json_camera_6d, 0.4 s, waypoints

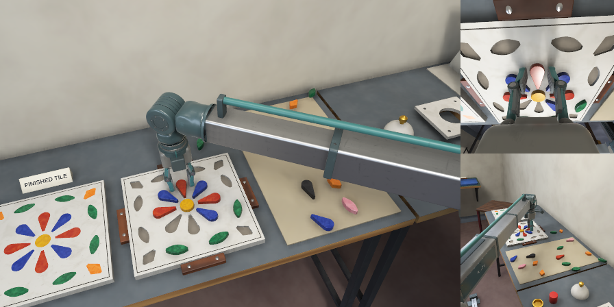R -127 74 999, 4 71 70, 96 -23 18, 38. Base. Camera 780, -4 -71 -70
{"arm": {"position": [-0.127, 0.074, 0.999], "rotation": [-0.291, -0.664, 0.688, 0.956, -0.234, 0.179], "gripper": 0.038}, "base": [0.000, 0.000, 0.000]}

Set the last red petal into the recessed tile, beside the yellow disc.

{"arm": {"position": [-0.127, 0.065, 0.991], "rotation": [-0.292, -0.667, 0.686, 0.956, -0.229, 0.184], "gripper": 0.038}, "base": [0.000, 0.000, 0.000]}
